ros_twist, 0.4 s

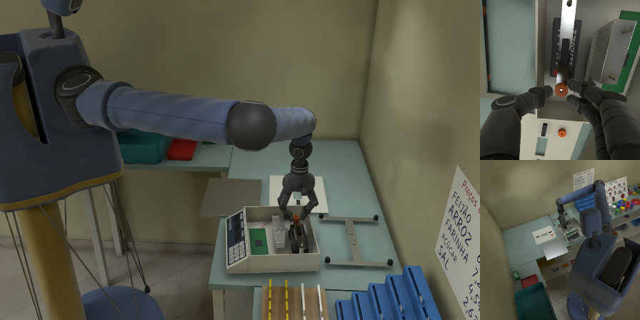R 685 -474 90, 1 0 -100, -92 39 0, 24, tips 0 -24 176, 15 22 178, -15 23 178. Base. Camera -79 -1553 1048, 39 78 -49, 89 -45 -1

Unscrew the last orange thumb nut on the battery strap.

twist: {linear: {x: -0.005, y: -0.003, z: 0.001}, angular: {x: 0.01, y: 0.00, z: -1.84}}
gripper: {position: 0.024}
thumb: {thumb_x: 0.000, thumb_y: 0.000, thumb_z: 0.000}
index: {index_x: 0.000, index_y: 0.000, index_z: 0.000}
middle: {middle_x: 0.000, middle_y: 0.000, middle_z: 0.000}
cmd_vel: {linear: {x: 0.000, y: 0.000}, angular: {z: 0.000}}
